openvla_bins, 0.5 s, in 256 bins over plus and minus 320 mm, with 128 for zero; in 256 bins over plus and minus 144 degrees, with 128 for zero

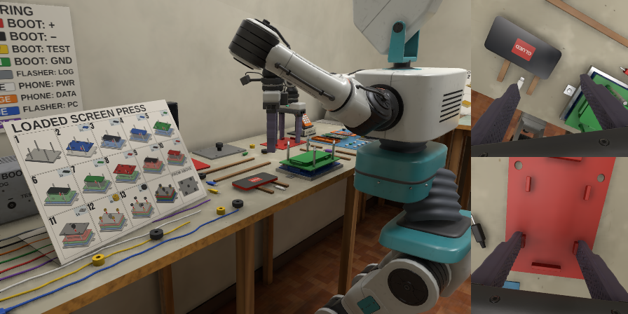R 245 -83 1590, 1 96 28, -70 -20 69, 79. L 114 -40 1084, 2 96 29, 17 -29 94, 89. Base. Camera 390, -1 -96 -28

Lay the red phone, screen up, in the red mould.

128 128 128 128 128 128 129 107 148 117 127 89 117 177 128 128 128
